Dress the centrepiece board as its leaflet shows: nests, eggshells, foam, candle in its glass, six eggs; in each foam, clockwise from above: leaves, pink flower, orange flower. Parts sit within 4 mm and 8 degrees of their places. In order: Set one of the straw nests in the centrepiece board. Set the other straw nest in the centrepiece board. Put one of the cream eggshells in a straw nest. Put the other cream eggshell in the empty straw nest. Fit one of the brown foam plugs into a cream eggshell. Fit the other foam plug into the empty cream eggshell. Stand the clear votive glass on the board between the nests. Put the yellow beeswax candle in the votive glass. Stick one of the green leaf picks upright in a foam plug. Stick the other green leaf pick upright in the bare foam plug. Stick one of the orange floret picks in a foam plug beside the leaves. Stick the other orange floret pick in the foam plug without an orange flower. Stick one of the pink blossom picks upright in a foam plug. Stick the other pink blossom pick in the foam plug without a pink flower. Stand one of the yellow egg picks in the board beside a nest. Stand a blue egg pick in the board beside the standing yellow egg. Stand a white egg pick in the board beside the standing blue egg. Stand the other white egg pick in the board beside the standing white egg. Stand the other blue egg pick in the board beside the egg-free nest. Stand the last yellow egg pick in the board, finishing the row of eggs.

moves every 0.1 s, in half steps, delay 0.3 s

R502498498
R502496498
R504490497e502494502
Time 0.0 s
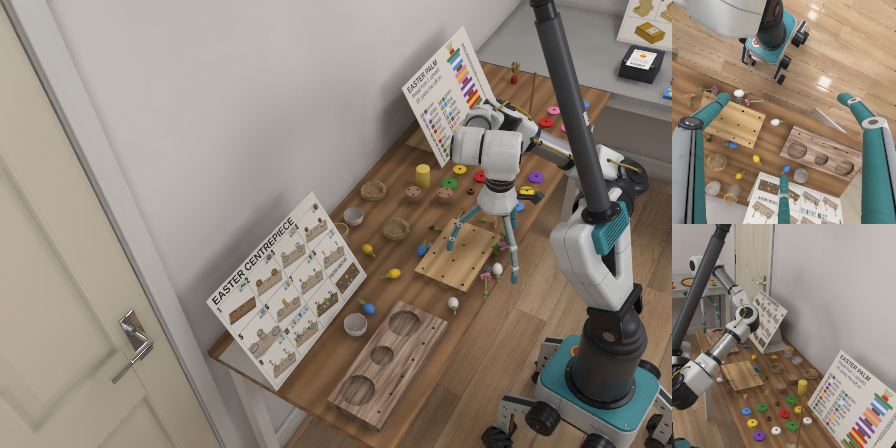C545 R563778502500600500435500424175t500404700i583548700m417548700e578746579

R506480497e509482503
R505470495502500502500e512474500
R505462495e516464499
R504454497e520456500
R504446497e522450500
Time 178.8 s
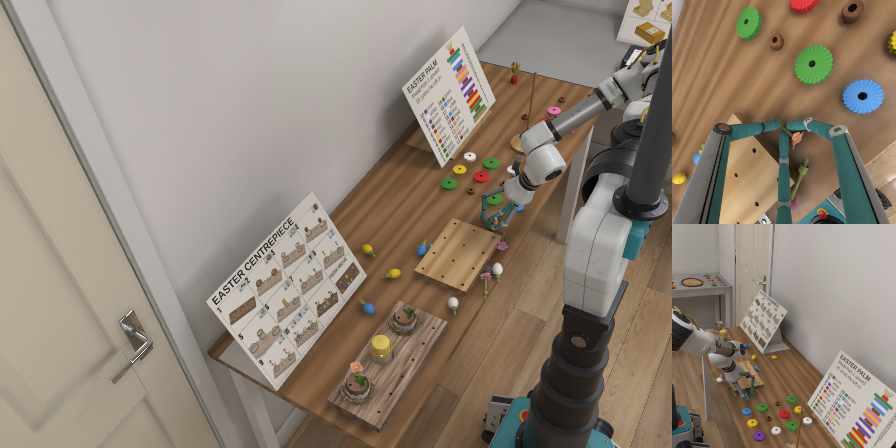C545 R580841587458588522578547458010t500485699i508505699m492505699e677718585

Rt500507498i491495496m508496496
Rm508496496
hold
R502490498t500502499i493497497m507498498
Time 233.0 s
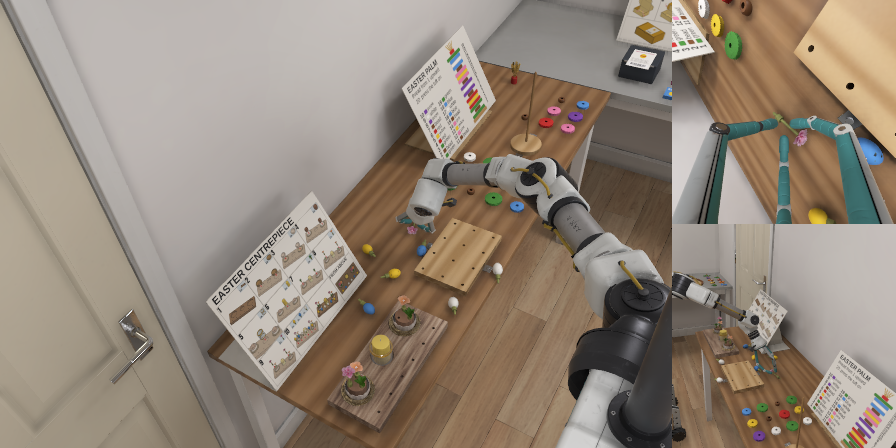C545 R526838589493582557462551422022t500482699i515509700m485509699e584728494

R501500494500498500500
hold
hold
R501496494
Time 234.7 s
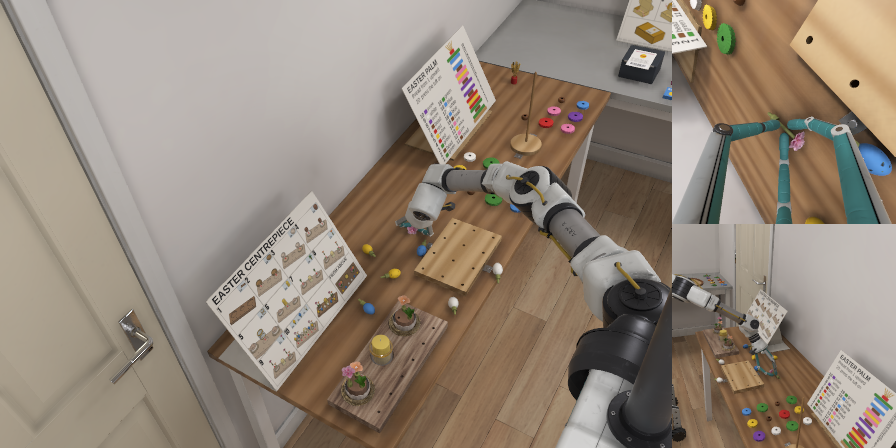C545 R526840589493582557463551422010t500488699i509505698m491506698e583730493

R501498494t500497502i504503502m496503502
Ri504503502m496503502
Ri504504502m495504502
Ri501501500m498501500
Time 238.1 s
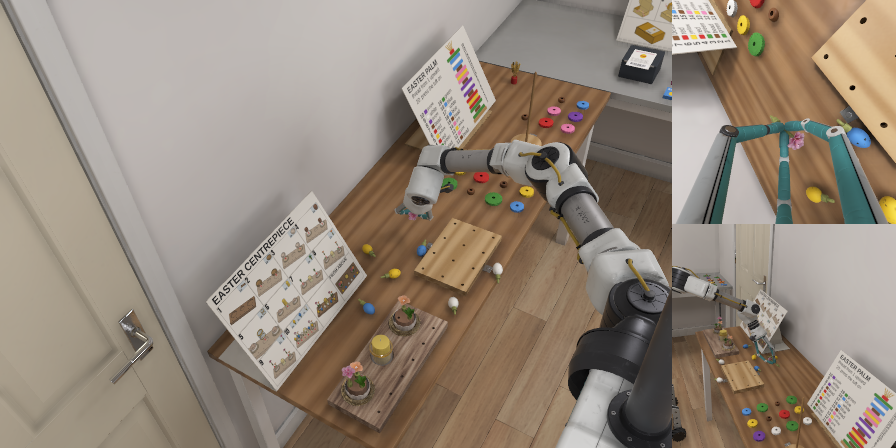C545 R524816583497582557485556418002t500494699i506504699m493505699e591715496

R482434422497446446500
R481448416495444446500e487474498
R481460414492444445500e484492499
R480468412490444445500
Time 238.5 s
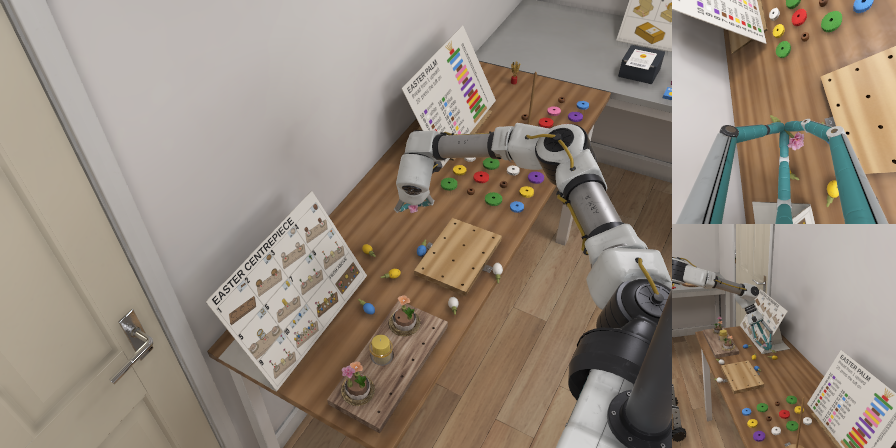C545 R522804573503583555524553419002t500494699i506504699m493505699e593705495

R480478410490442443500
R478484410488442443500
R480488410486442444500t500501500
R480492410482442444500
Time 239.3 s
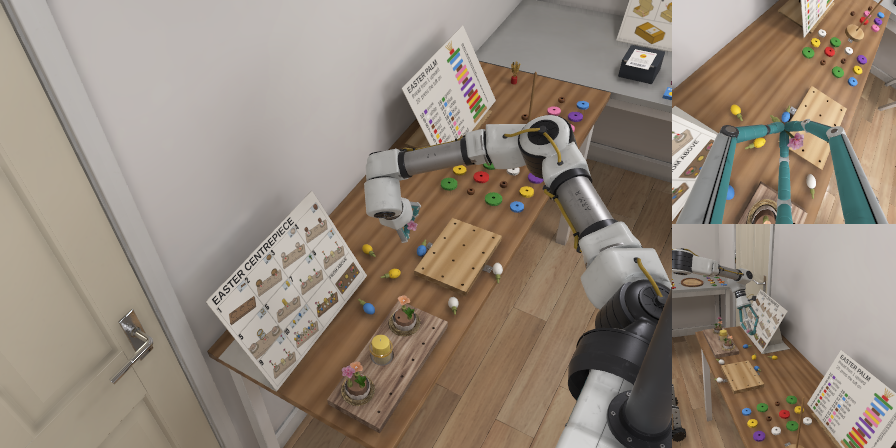C545 R516797542522583552592500461002t500494699i506504699m493505699e581699493

R479502404476444447500
R479502404475446448500
R478508400475448450500
R476512399473450452500
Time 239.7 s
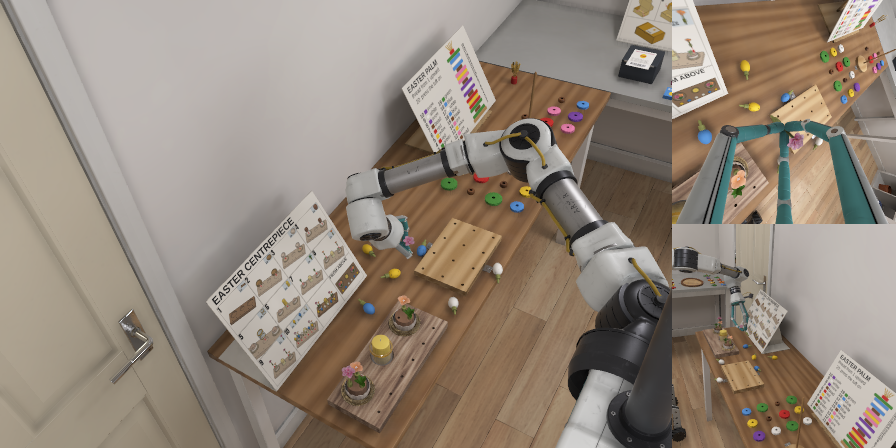C545 R512797523531581550593462503002t500494699i506504699m493505699e571699491

R478526398474452456500
R478538400474456458500
R483560418477462463500
R488570441483470473500
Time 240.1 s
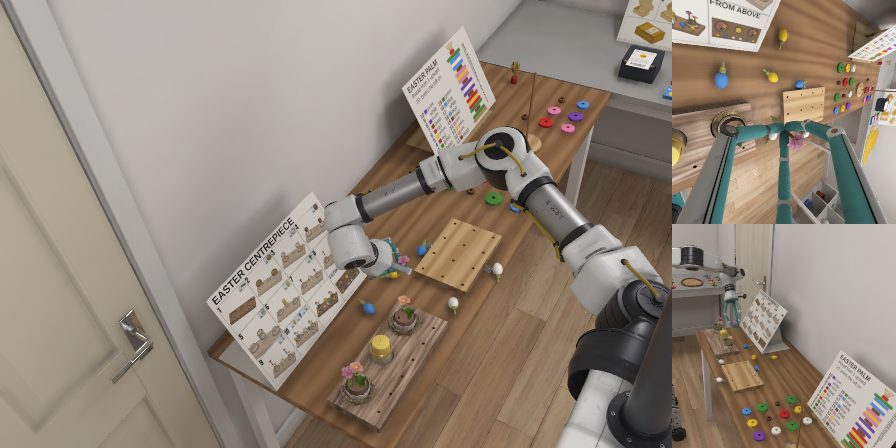C545 R509800508538578549575443533002t500494699i506504699m493505699e559700487

R494570467489482484500
R497556484495492493500
R501534496m505499498
hold
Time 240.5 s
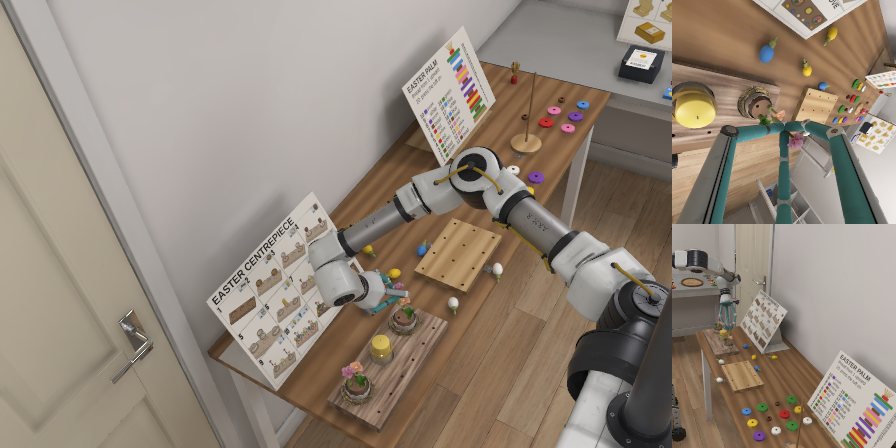C545 R507811496543576548554435553002t500494699i506504699m493505699e548708482

hold
Ri494498497
hold
hold
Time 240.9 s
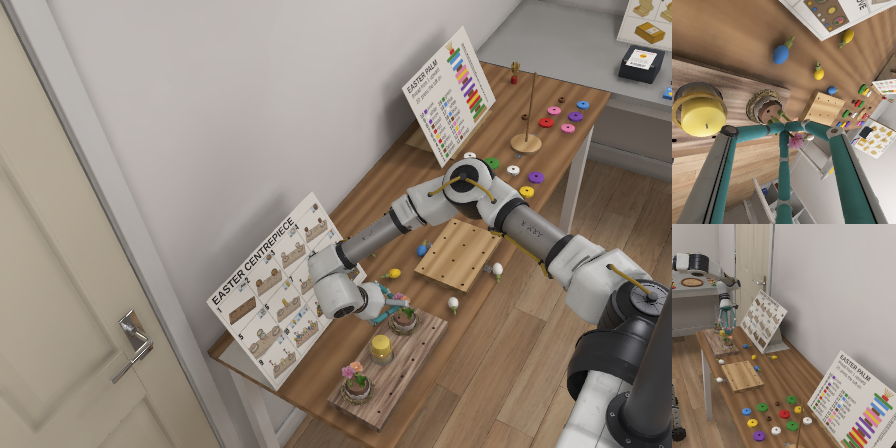C545 R507816496544576548553435555002t500494699i506504699m493505699e547711481

Rt500502499i494499498
hold
hold
hold
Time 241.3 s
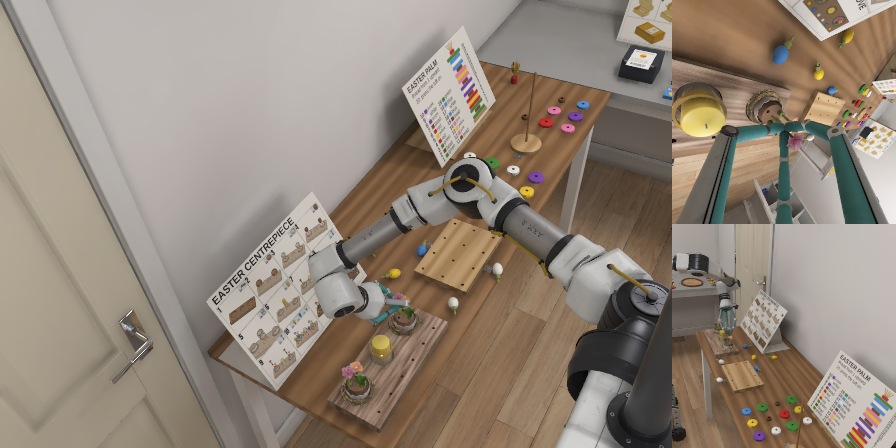C545 R507816496544576548553435555002t500494699i506504699m493505699e547711481

hold
R500498498
R500498500
hold
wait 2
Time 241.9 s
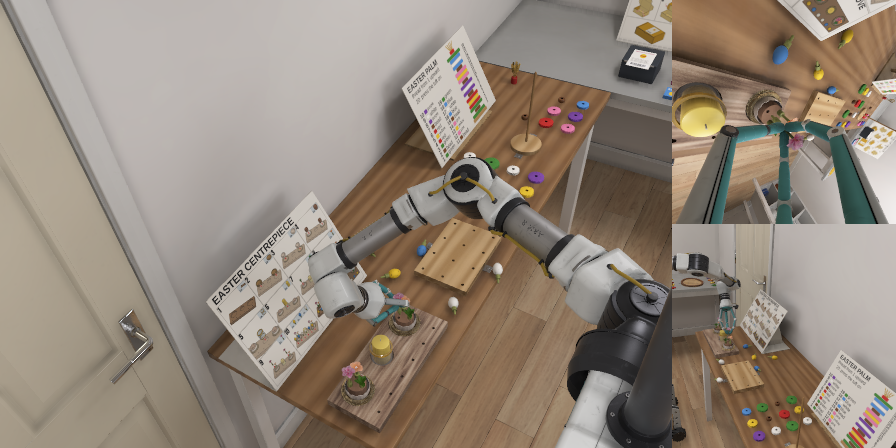C545 R507816496544576548553435555002t500494699i506504699m493505699e547711481

R500500498495500507500
R499502496492500514500
R500504498
R500506498
R502508498
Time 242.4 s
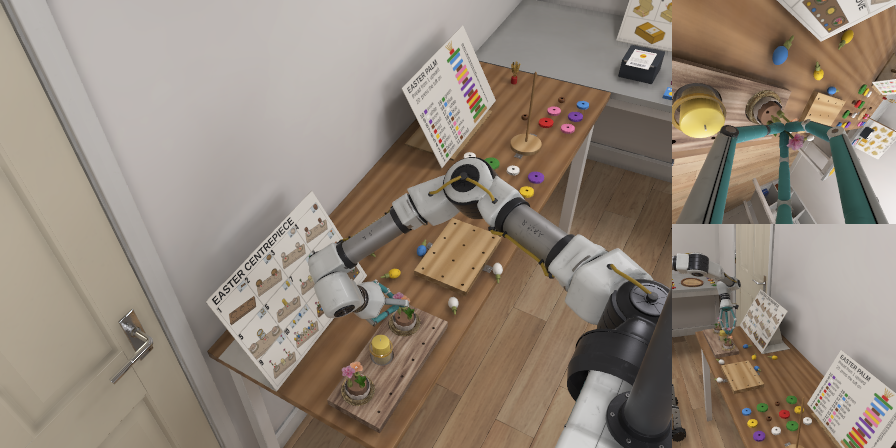C545 R506817496541579546555438556002t500494699i506504699m493505699e549710483

R506510499
R506510499
R504510497
R499510496
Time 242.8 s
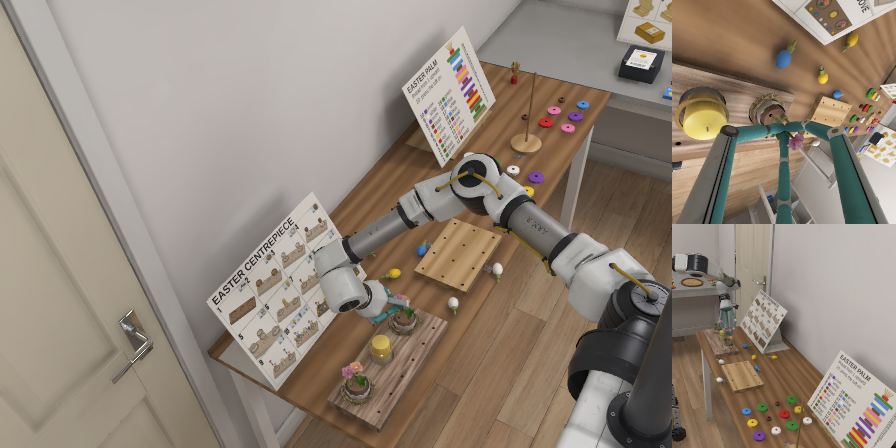C545 R506818496539580545557441557002t500494699i506504699m493505699e550711483

R499508496
R500506498
R502504498
hold
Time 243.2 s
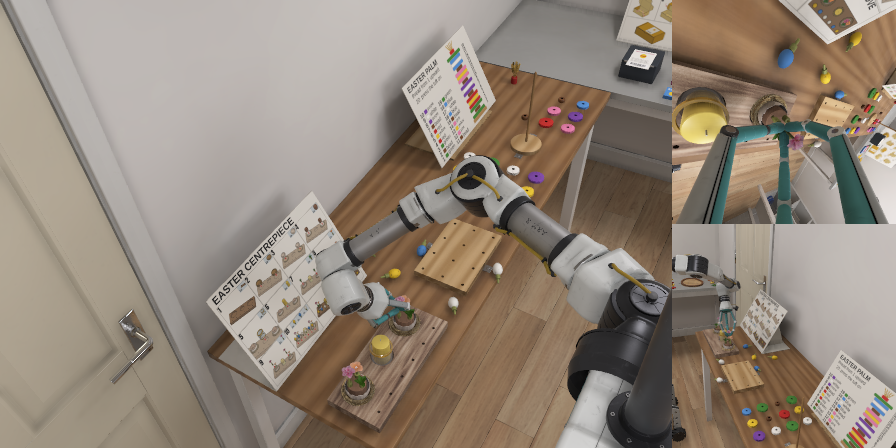C545 R507820496539580545557441557002t500494699i506504699m493505699e550712483

hold
hold
Rt500501500i496498499m504499499
Ri499499500m501500500
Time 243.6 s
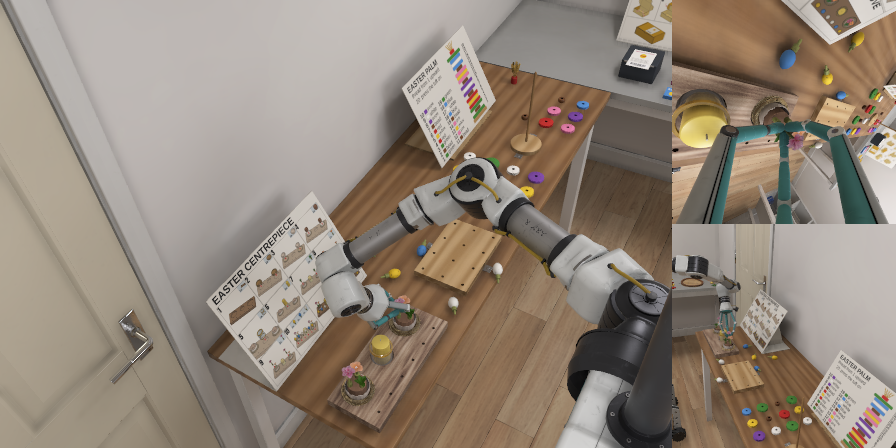C545 R507822496539580545557440557002t500494699i506504699m493505699e550713483

Rt500499500i501500500m499500500
Rt500499500i501501500m499501500
Rt500498500i501501500m498501500
Rt500497500i502502500m498502500
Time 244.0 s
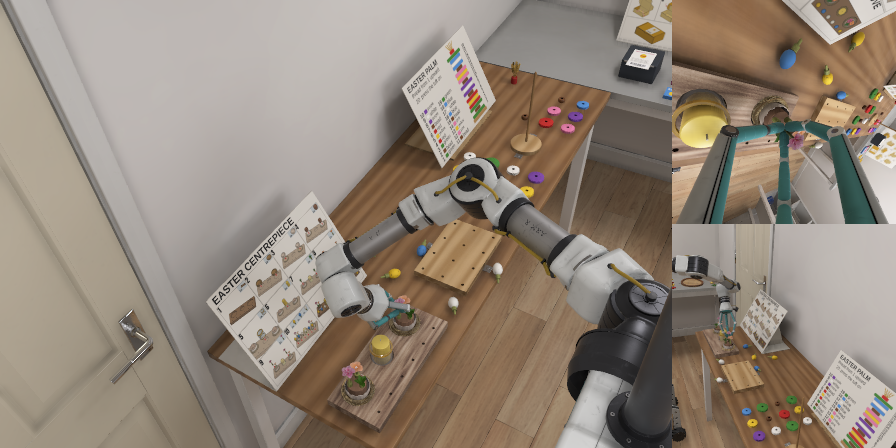C545 R507822496539580545557440557003t500494699i507504699m492505699e550713483

Rt500493500i505503500m495503500
Rt500487500i510505500m490505500
Rm492504500
Ri506503500
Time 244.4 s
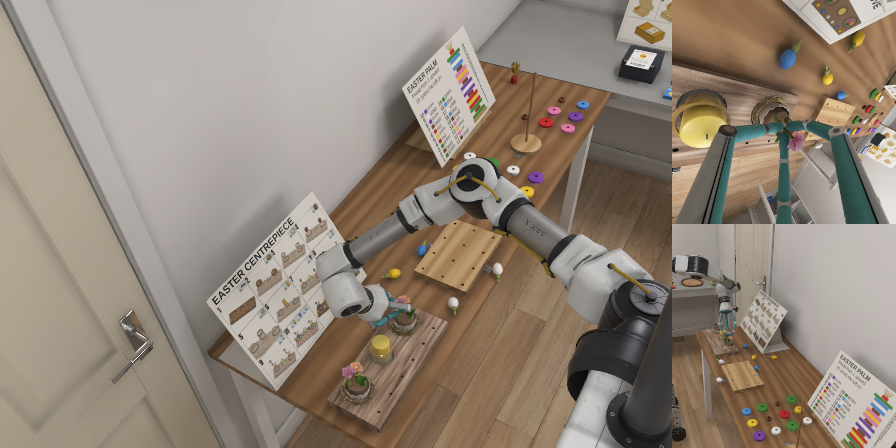C545 R507822496539580545557441557013t500488699i511507699m488508699e550713483

hold
hold
R497498496
R488498488
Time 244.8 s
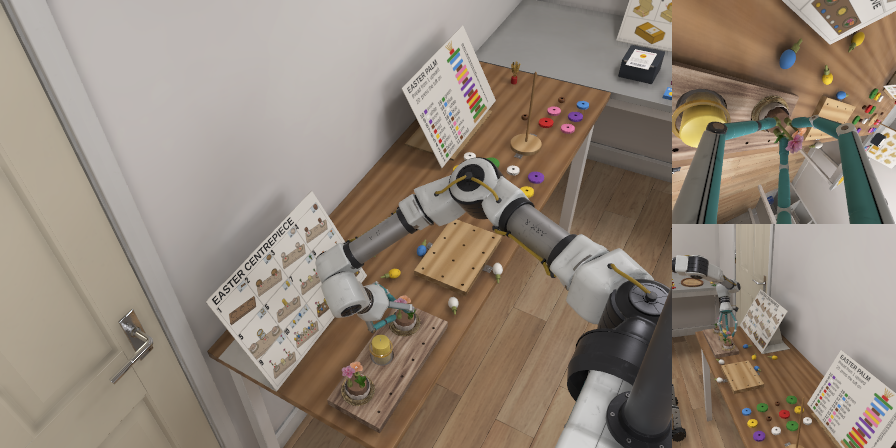C545 R507822496539580545557441557030t500479699i518511699m481511699e550713483

R474494478
R462478468
R455462465
R462454468
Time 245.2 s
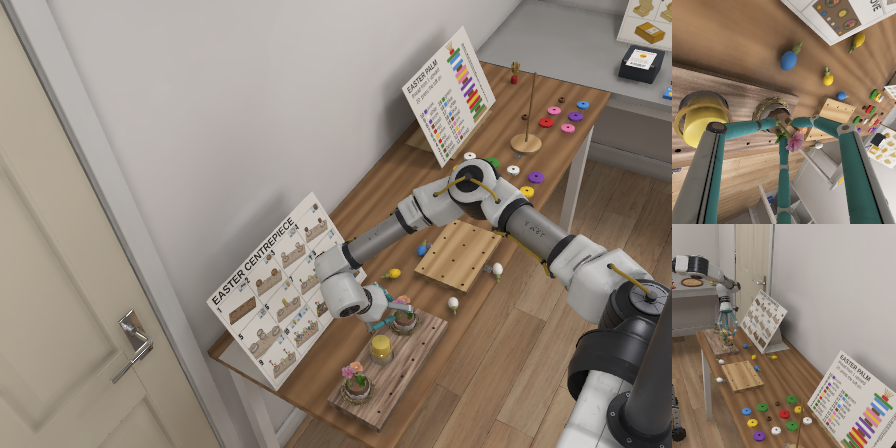C545 R505822495539580545557441557030t500479699i518511699m481511699e548713482

R473456474
R487470484e488482492
Re493488495
hold
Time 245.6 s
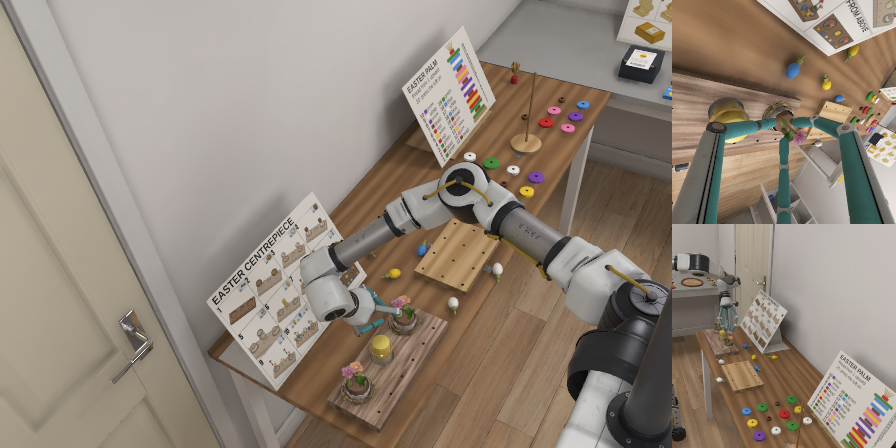C545 R498814489539580545557441557030t500479699i518511699m481511699e543711479

hold
hold
hold
hold
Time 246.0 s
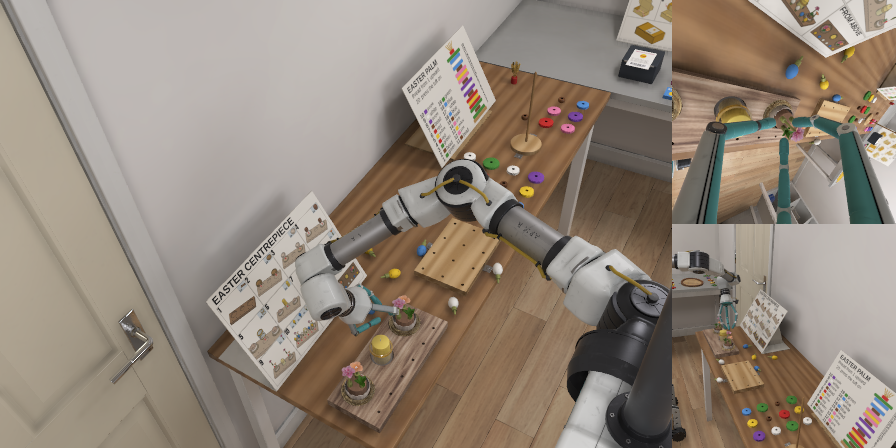C545 R497813489539580545557440557030t500479699i518511699m481511699e542709478

hold
hold
hold
hold
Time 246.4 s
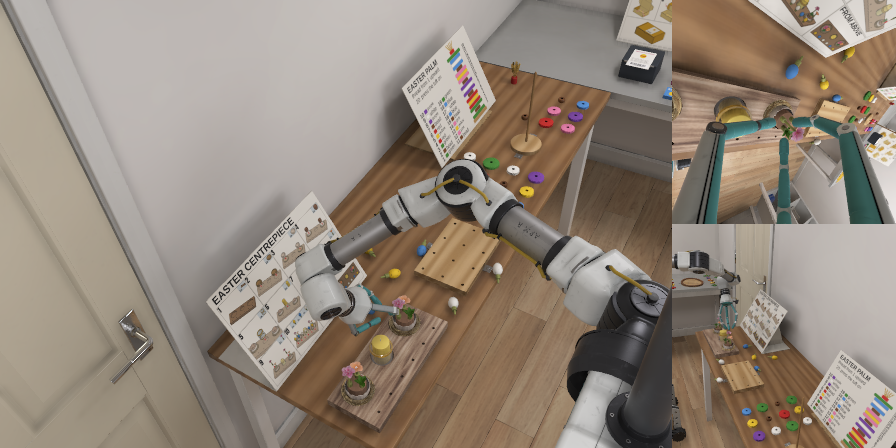C545 R497813489539580545557440557030t500479699i518511699m481511699e542709478

R500480500500502502500t500495500i504502500m497502500
R503462504501506506500m496502500
R505444519505520517500
R513440538509536529500
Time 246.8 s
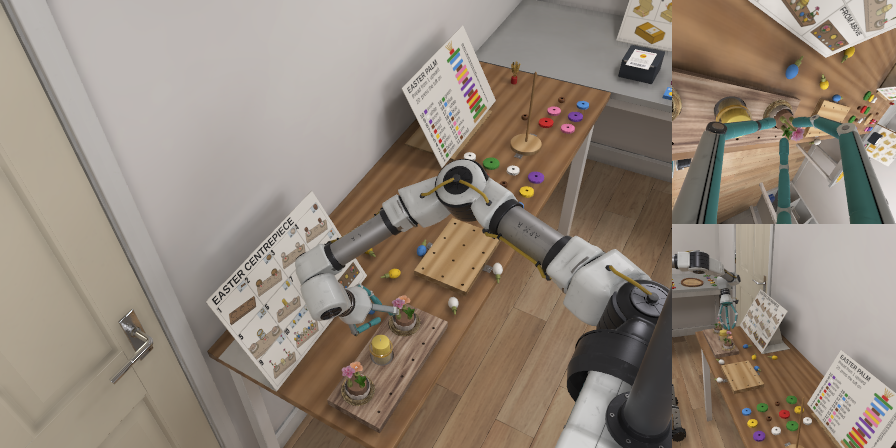C545 R497812489539580545558441556034t500477699i520512699m480512699e543709478

R516448556511554541500
R520458566512564547500
R518472568511572549500
R518480568511574549500
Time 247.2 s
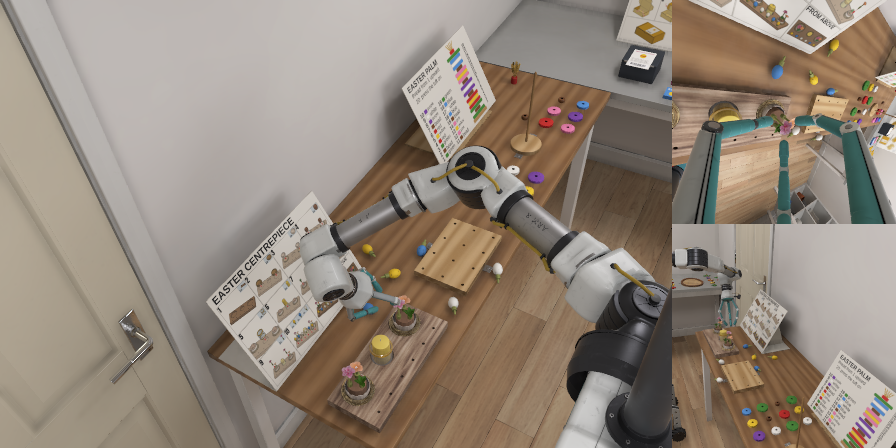C545 R498804495534584542575449541039t500474699i522513700m478513699e552703484

R517486564509578549500
R517488562506578548500
R519492560504580544500
R518494558501582542500
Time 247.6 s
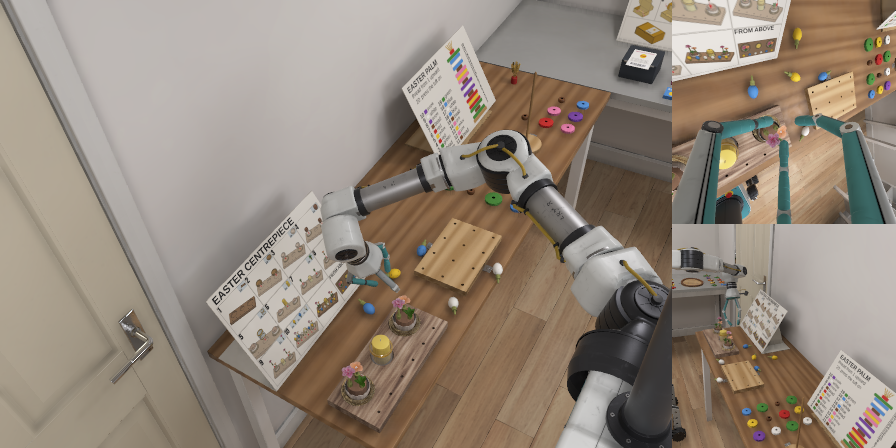C545 R501800507525591533597474499039t500474699i522513700m478513699e566702490

R516496556499582541500
R516496554497582539500e557510510
R516496554494584538500e553512511
R516498554492584536500
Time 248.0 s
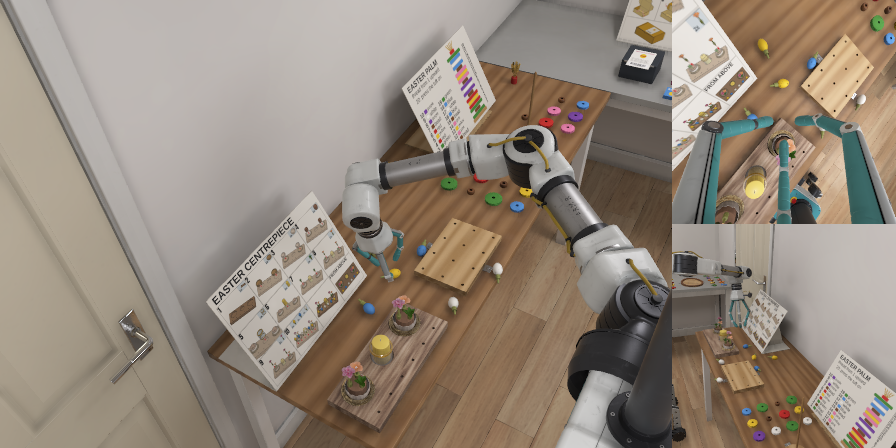C545 R503800517514596524587500450039t500474699i522513700m478513699e579705494

R516502554489586532500
R518506554487586531500
R516508554485586529500
R518512554482586527500
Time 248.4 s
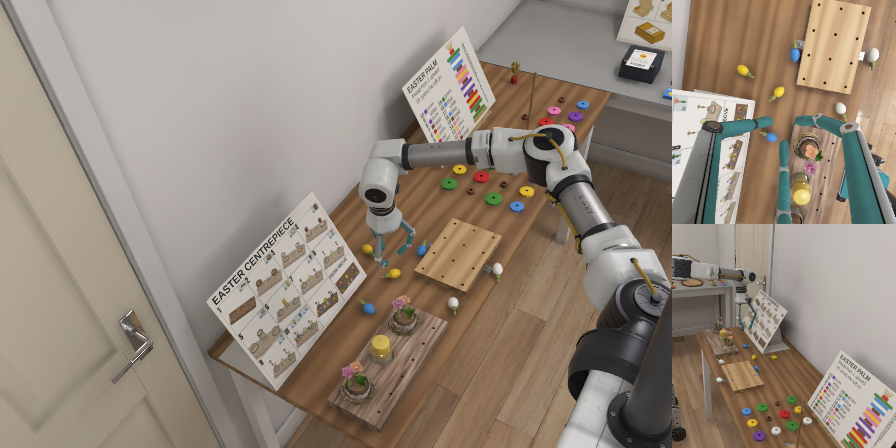C545 R505801528502599514542512410039t500474699i522513700m478513699e588707495

R516518554480586524500
R517526552478584522500
R515536548475584521500
R514546542473584519500
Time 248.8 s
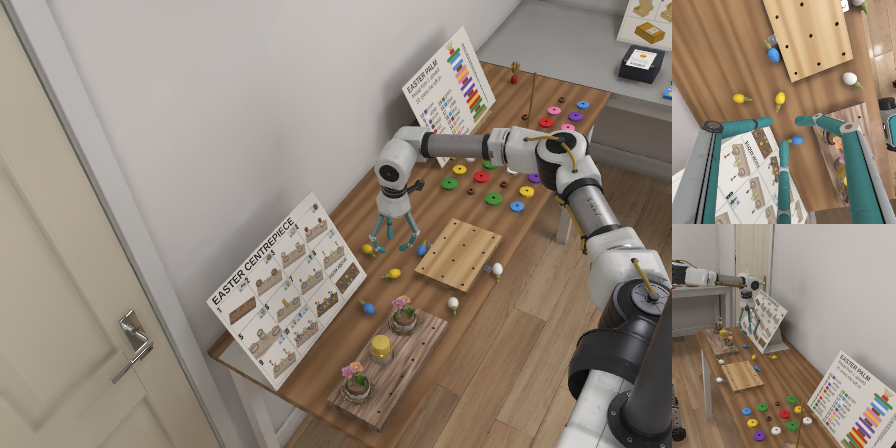C545 R507803537492599506495505400039t500474699i522513700m478513699e593712496

R513558536470584515500
R509566531470580513500
R504572522471570511500
R498570514477556510500
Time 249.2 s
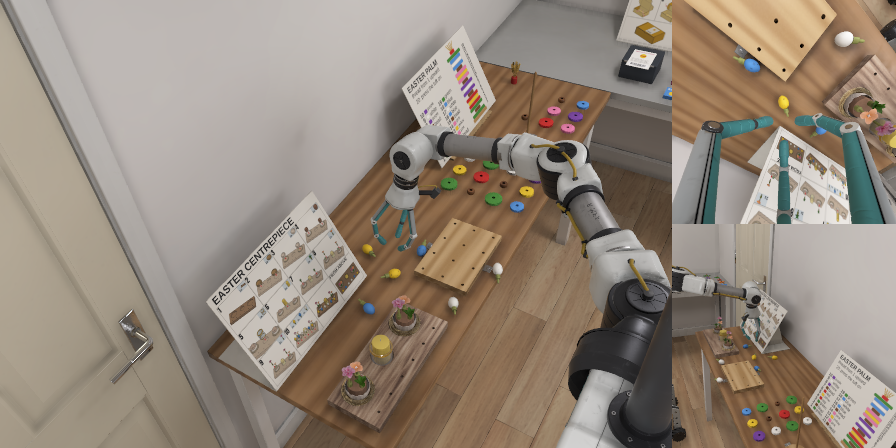C545 R509813545480598495441483421039t500474699i522513700m478513699e594719496

R492560503485538507500
R489548498492520503500
R491528494
hold
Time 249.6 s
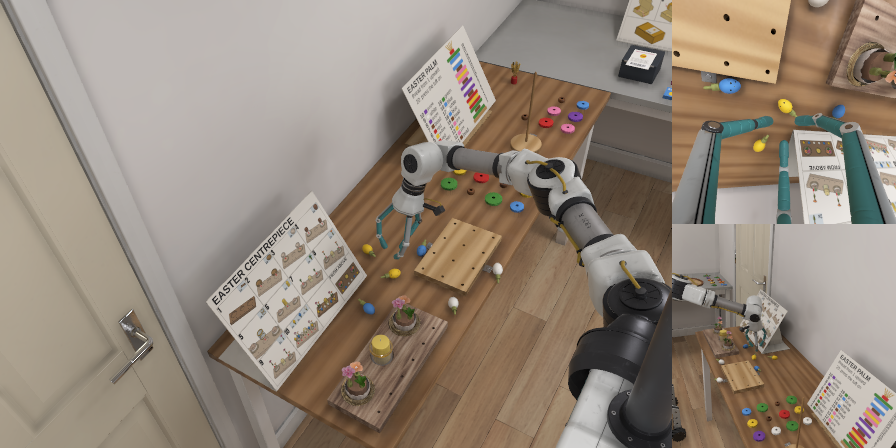C545 R508824548472596489421471446039t500474699i522513700m478513699e590729494

hold
hold
hold
R501496496
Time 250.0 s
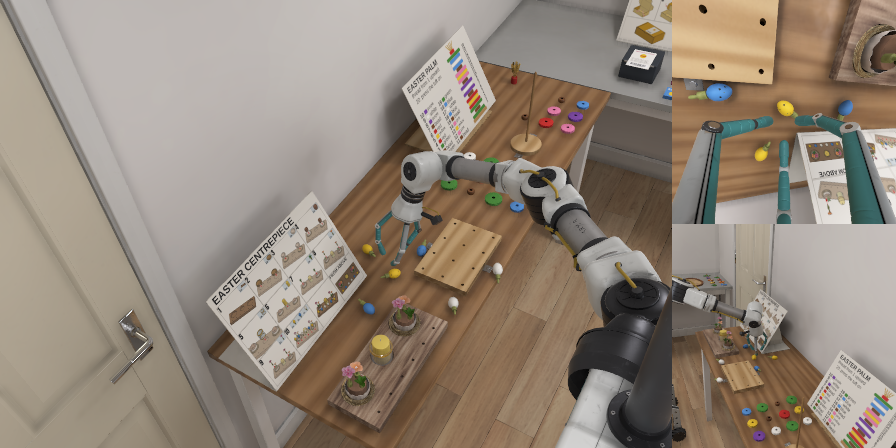C545 R507828548472595489419470449039t500474699i522513700m478513699e588731493

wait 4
R501494494
hold
hold
R501496496
hold
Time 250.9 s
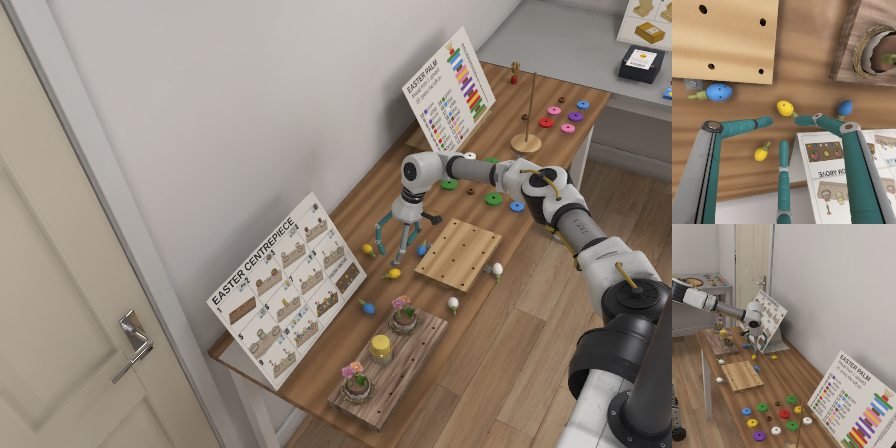C545 R507828547472595489420470449039t500474699i522513700m478513699e588731494

hold
R508510488
R517526481
R518538476498498500500
R514540477
R503538483
R496532489
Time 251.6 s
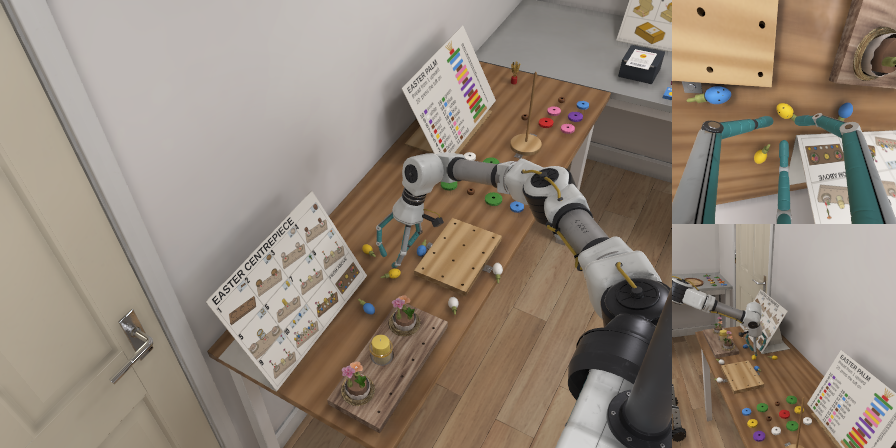C545 R509831546472595489420470449039t500474699i522513700m478513699e591733493

R495524493
R495516495
hold
hold
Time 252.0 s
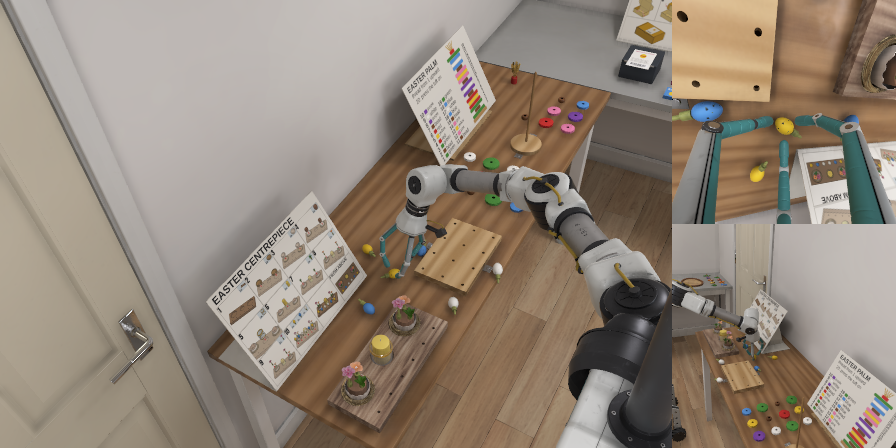C545 R509838544471595488420469448039t500474699i522513700m478513699e589736492

R501496496t500499501
hold
hold
Rt500502500i498499500m502499500
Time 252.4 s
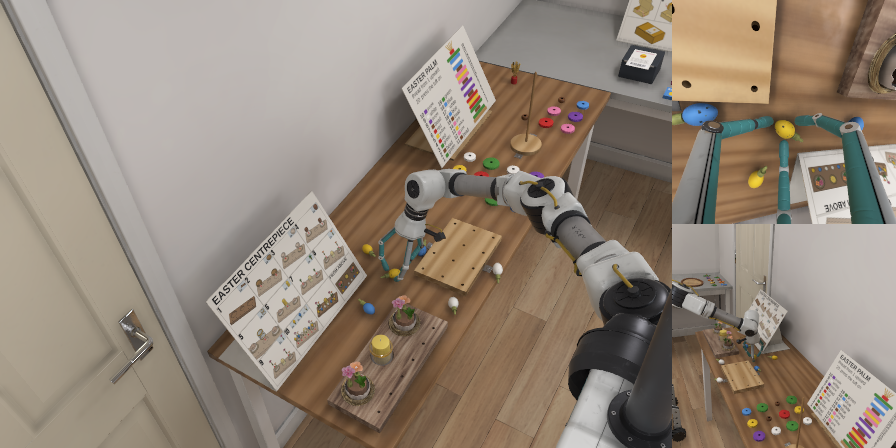C545 R509840543471595488420470448039t500474699i522513700m478513699e589737492

Rt500505500i496497500m504498500
hold
Rt500505500i496497500m504498500
Rt500505500i496498500m504498500
Rt500505500i496498500m504498500
Rt500501500i499500500m500499500
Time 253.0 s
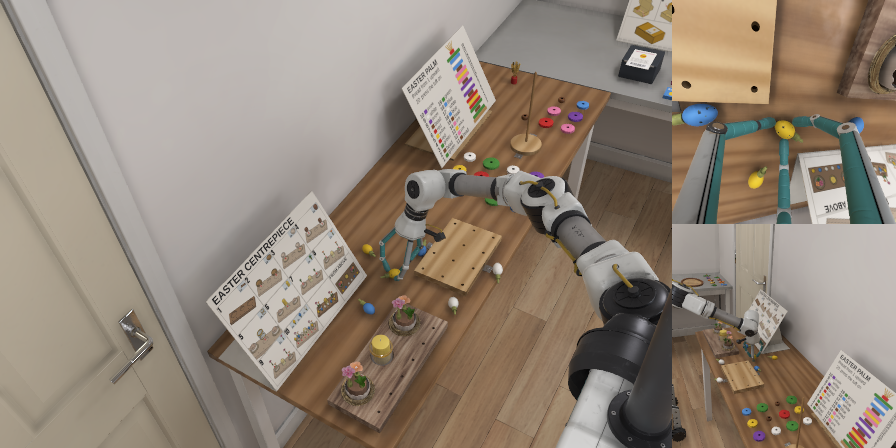C545 R509840543472595488420470448029t500480699i518510699m481511699e589737492

Rt500503499i494497498m505497498
Rt500507497i489493496m511494496
Rt500508497
hold
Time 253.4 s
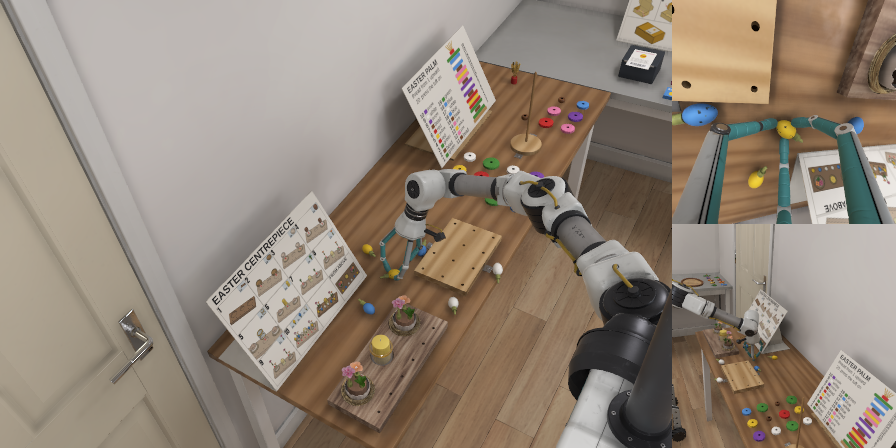C545 R509840543471595488420469448026t500482700i516510700m482510700e589737492

R501488496
R501478496
R501466496e505482503
R501462496e507480503
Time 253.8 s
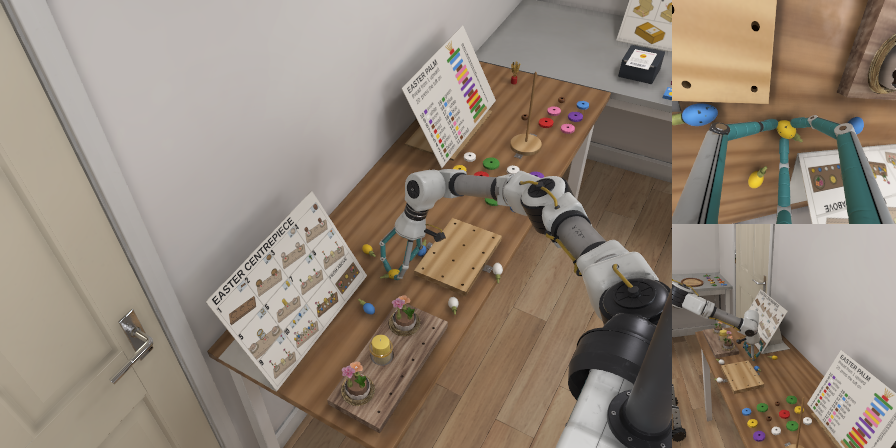C545 R509839543471595488420469448023t500483699i516509699m484510699e589737492

R501466496e501484504
R499472496
hold
R501490496
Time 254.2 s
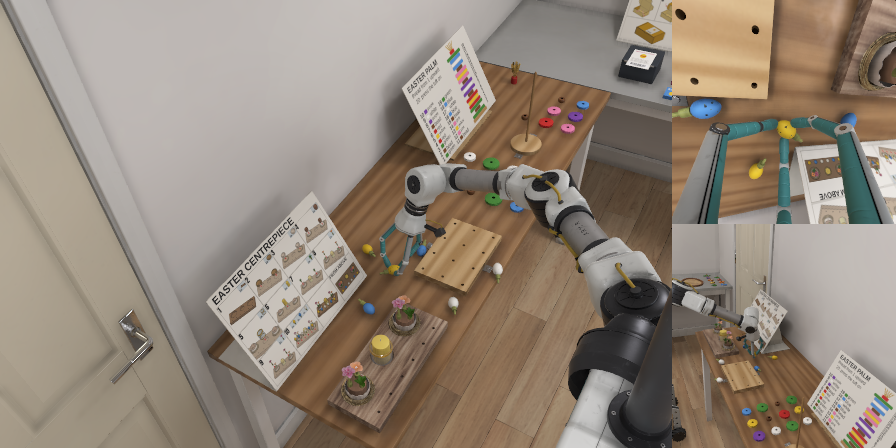C545 R509834543471595488420470448023t500483699i516509699m484510699e591733493

hold
hold
hold
R501478494500498502500
R500456488503492504500
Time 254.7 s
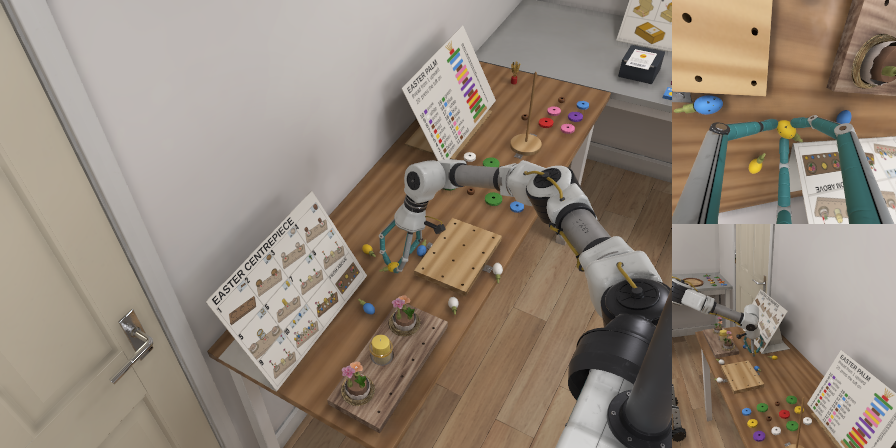C545 R509833543471595488420469448023t500483699i516509699m484510699e591732494

R498426476503480508500
R498408464504466513500
R496398456507452519500
R497398450510444523500i489494496
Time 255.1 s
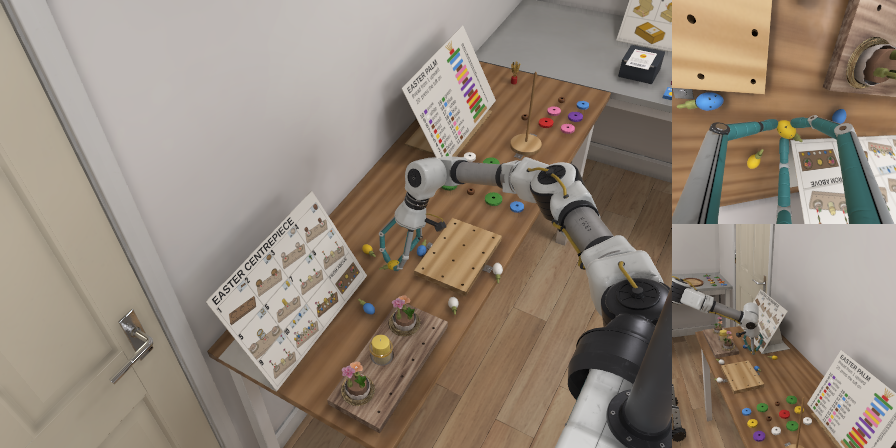C545 R508825541470594487425468442023t500483699i516509699m484510699e595728495

R496404442513438526500
R494416432513436530500
R492432422516432534500
R491448416518432535500
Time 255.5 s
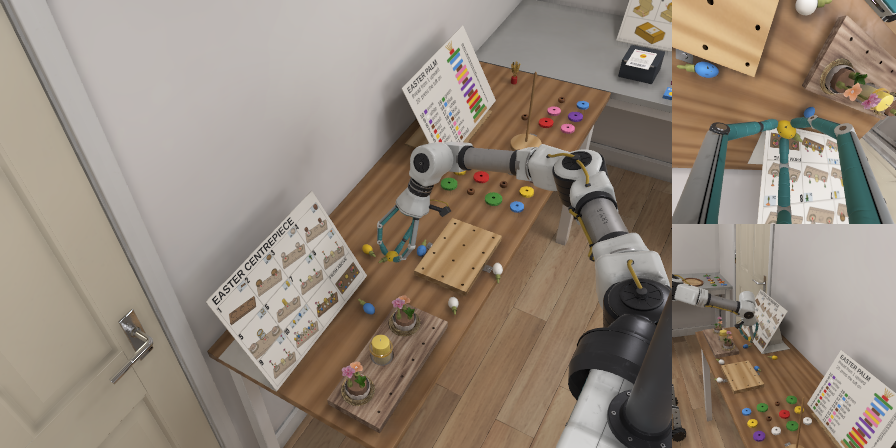C545 R507809533463591482450464421023t500483699i516509699m484510699e606722495

R491460412521432537500
R490470410523432539500
R490478410526434542500
R490484410526434544500
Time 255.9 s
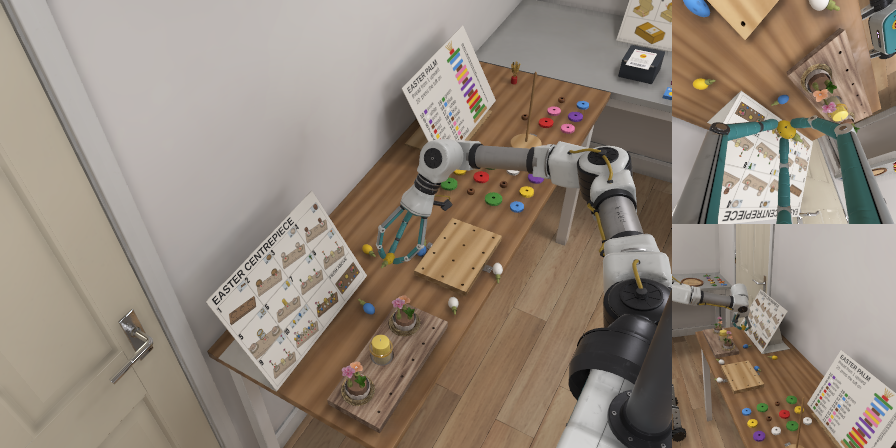C545 R505798519453585475494469405023t500483699i516509699m484510699e616721494

R493488412528436546500t500506499m511495497
R491492412532438545500
R491496412535440547500
R491500412535442549500
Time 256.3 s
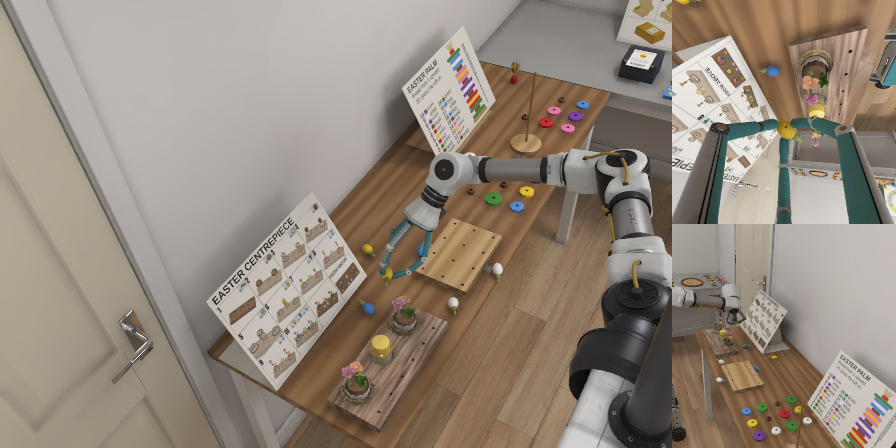C545 R502795501443575466543493410023t500483699i516509699m484510699e624723492

R491502412538442552500
R490504410540446552500
R488504411542448554500e519506493
R488506409542450554500e513510494
